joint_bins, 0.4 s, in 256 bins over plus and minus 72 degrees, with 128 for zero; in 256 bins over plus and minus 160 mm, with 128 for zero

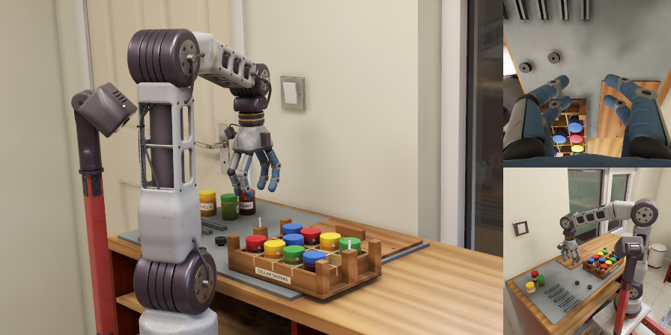R joints -30 -4 113 -1 71 22, 651 188 135, 0 -1 -100, 99 14 0, 52, tips 19 -34 147, 18 34 147, -18 34 147, -18 -34 146. Torso joints 246. Base. Camera -418 -1314 601, 56 80 -22, 81 -58 -5

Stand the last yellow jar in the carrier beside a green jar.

111 143 112 128 129 145 106 128 128 128 128 128 128 128 128 128 128 128 128 128 128 128 128
